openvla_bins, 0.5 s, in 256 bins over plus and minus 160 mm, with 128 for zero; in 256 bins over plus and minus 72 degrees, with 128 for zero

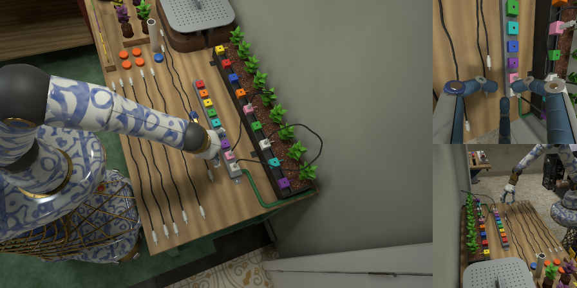R -9 13 883, 22 12 97, 96 12 -23, 26, tips 0 -21 132, 18 10 133, -18 10 133. Base. Camera 929, 9 -41 -90

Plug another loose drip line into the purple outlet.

115 175 169 101 92 93 47 128 128 128 128 128 128 128 128 128 128 128 128
